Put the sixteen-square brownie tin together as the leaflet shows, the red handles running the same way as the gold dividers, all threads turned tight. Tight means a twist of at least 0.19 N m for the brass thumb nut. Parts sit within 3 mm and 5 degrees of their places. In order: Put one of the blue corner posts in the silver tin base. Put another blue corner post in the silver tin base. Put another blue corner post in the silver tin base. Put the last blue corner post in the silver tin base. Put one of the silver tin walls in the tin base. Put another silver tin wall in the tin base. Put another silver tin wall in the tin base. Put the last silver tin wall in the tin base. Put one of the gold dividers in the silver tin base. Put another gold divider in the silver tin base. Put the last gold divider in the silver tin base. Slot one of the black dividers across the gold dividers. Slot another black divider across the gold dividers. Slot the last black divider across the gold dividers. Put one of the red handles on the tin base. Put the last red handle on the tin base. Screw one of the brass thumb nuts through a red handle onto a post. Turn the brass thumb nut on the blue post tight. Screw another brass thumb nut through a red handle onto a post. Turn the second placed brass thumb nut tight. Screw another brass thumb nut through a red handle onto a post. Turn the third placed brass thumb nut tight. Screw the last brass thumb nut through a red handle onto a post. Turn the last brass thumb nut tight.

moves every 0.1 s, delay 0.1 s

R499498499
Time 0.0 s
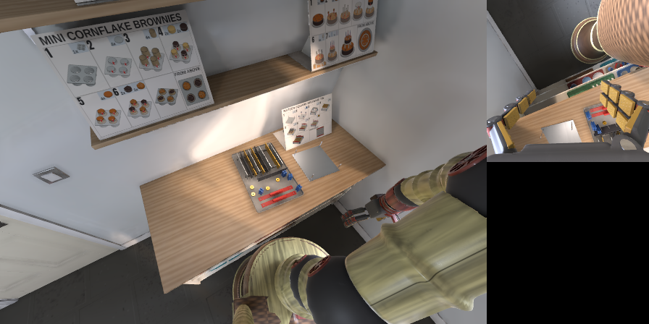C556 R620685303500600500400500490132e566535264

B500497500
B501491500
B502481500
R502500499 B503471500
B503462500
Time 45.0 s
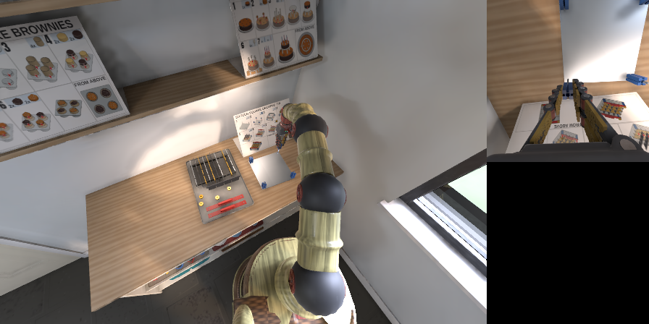C556 R561729441501600500407501464021e553605350

R499504498
R499504498
R499502498
R499500498
hold
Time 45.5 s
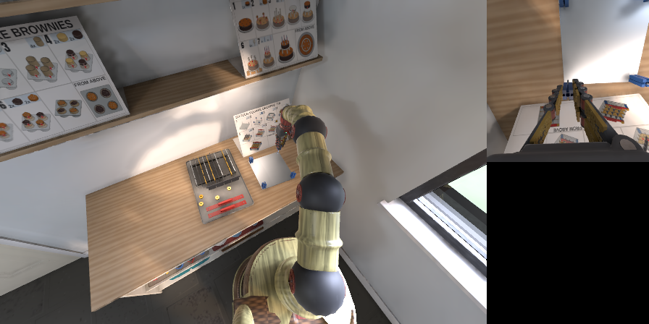C556 R561732441501600501407501464021e553606350

hold
R499505498
R499512498
R499518498
R499518498
R499517498
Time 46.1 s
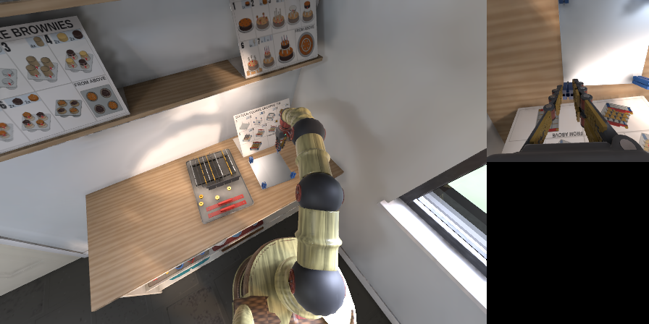C556 R561738441501600500407501464021e553611352

R499514498
R499510498
R499506498
hold
R499500498
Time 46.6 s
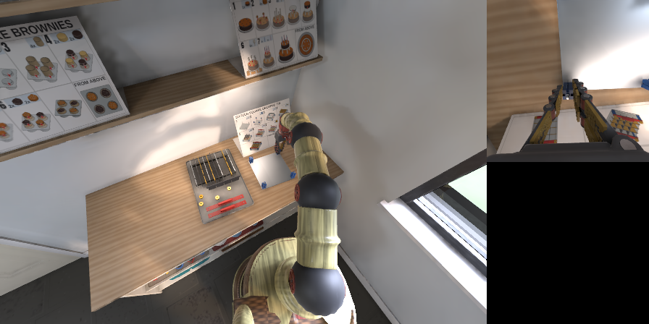C556 R561744441501600500407501464021e553615353

R499499498
hold
R499499498500500501512
hold
hold
hold
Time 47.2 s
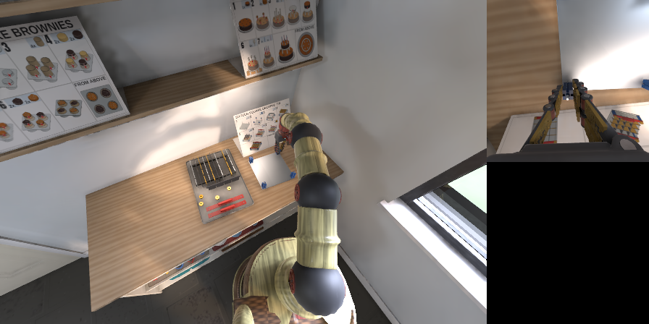C556 R561745441500600500407500464026e554616353

hold
hold
hold
hold
R500488499
R500478499
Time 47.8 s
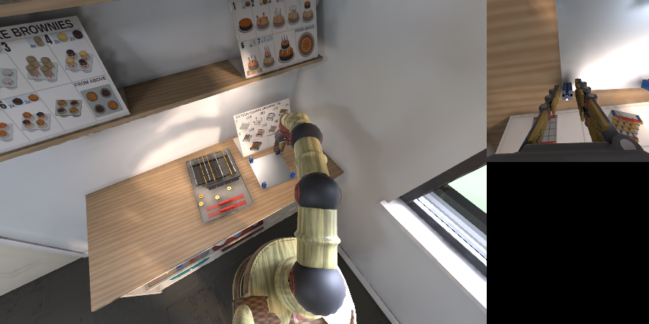C556 R561745441500600500407500464033e554615352

R500467499
R497464497500499500478
R483462494
R466467490
R448478486499500499500
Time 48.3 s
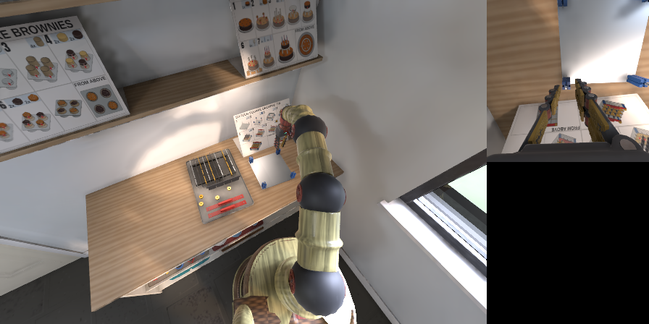C556 R556728440500600501407500463033e550600349

R437489484
R433496483
R434498482
R435498482
R436498482500499501500
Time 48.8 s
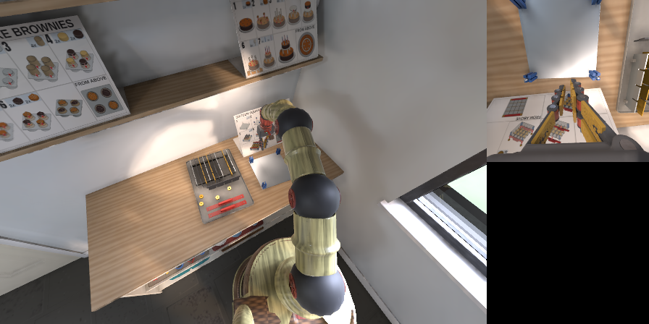C556 R525724432501600500407501463011e532593345

R436498482
R436500481
R436502483
R439505484
R450512486
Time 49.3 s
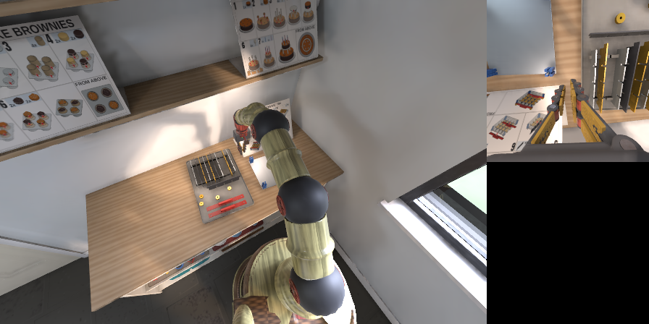C556 R491725424501600501407501463011e514593341

R464519489
R482519494
R495514497
R502506499
hold
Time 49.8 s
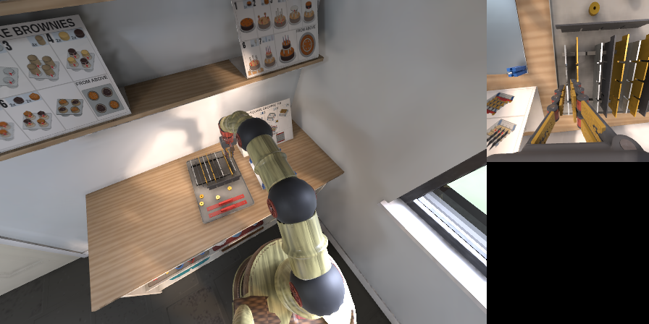C556 R478734420501600500407501463011e509600341

R501498499
hold
hold
hold
R502498500
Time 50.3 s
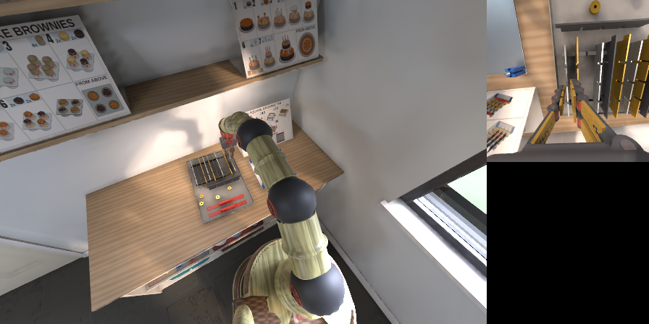C556 R478734420501600500407501463011e509600341

R503498500
hold
hold
hold
R502510499
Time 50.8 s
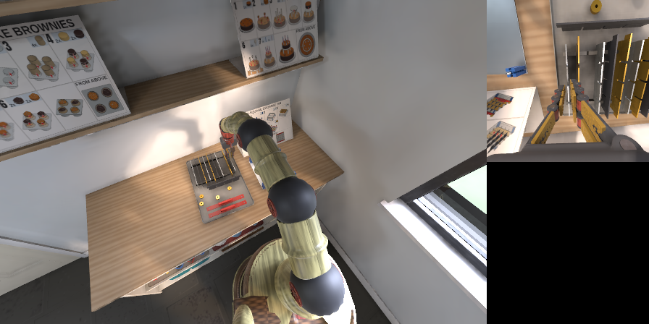C556 R478734421500600500407501463011e509600342

R502522500
R502526499
R501520500500500501489
R501510499
hold
